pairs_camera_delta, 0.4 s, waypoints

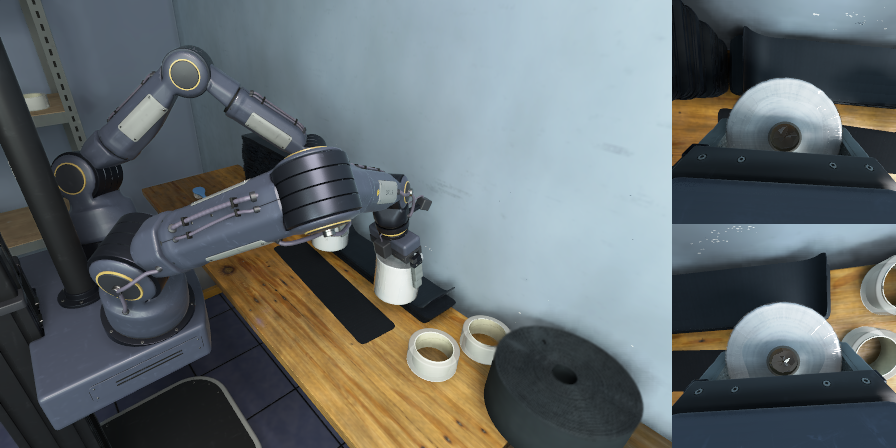R 144 104 903, 19 75 63, 60 42 -68, 103. L -15 -3 1079, 19 75 63, 60 42 -68, 102. Camera 669, 1 -86 -51

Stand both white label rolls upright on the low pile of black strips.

R: position x=+51 y=-1 z=+37 rotation rx=+0.2 ry=+0.3 rz=-0.2 grip=-14 | L: position x=+49 y=-3 z=+41 rotation rx=+0.1 ry=+0.3 rz=-0.3 grip=-13
